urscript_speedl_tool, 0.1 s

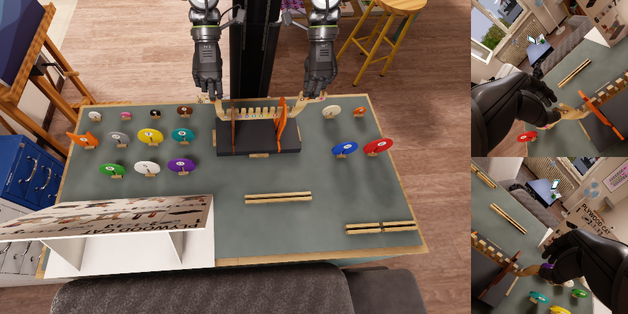R -42 475 427, 1 100 -1, 6 -1 -100, 15, tips 13 26 105, 20 54 106, 5 53 105, -8 34 53, -18 33 47. L 186 483 441, 0 100 0, -7 0 100, 15, tips 13 -25 105, 20 -52 105, 6 -53 105, -9 -34 52, -18 -33 47. Base. Camera 710, 1 89 46, 100 -1 0

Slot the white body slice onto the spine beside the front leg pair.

speedl(in_tool([-0.177, 0.091, -0.018, 0.27, 0.24, -0.01]), a=5) # right
rq_move(207) # right
set_thumb([0.000, 0.000, 0.000]) # right
set_index([0.000, 0.000, 0.000]) # right
set_middle([0.000, 0.000, 0.000]) # right
set_ring([0.000, 0.000, 0.000]) # right
set_little([0.000, 0.000, 0.000]) # right
speedl(in_tool([-0.121, -0.040, -0.050, 0.00, 0.00, 0.00]), a=5) # left
rq_move(206) # left
set_thumb([0.000, 0.000, 0.000]) # left
set_index([0.000, 0.000, 0.000]) # left
set_middle([0.000, 0.000, 0.000]) # left
set_ring([0.000, 0.000, 0.000]) # left
set_little([0.000, 0.000, 0.000]) # left
set_base([0.000, 0.000, 0.00])
